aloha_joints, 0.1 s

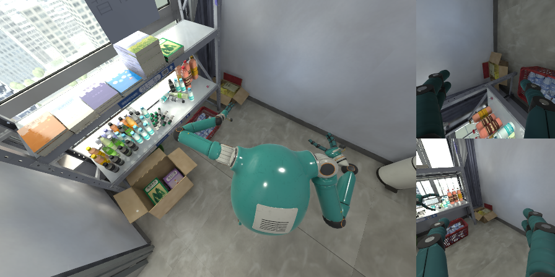R joints -15 18 53 138 121 -48 31, 331 -386 794, 91 41 -7, 40 -91 -9, 126, tips 0 -75 146, 12 74 147, -12 74 147. L joints 63 90 -45 127 16 -35 62, 595 235 728, 81 -34 -48, -36 37 -86, 126, tips 0 72 146, 12 -71 146, -12 -71 147. Torso joints 255. Base. Camera -217 249 1692, 48 12 -87, 11 -99 -8
[1.098, 1.569, -0.791, 2.218, 0.285, -0.604, 1.077, 1.00, 0.000, 0.072, 0.146, 0.012, -0.071, 0.146, -0.012, -0.071, 0.147, -0.262, 0.310, 0.933, 2.407, 2.110, -0.837, 0.543, 1.00, 0.000, -0.075, 0.146, 0.012, 0.074, 0.147, -0.012, 0.074, 0.147, 0.255, 0.000, 0.000, 0.000]

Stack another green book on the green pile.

[1.133, 1.626, -0.835, 2.217, 0.363, -0.559, 1.140, 1.00, 0.000, 0.072, 0.145, 0.012, -0.071, 0.146, -0.012, -0.071, 0.146, -0.262, 0.312, 0.936, 2.409, 2.112, -0.836, 0.545, 1.00, 0.000, -0.075, 0.146, 0.012, 0.074, 0.147, -0.012, 0.074, 0.147, 0.254, 0.000, 0.000, 0.000]
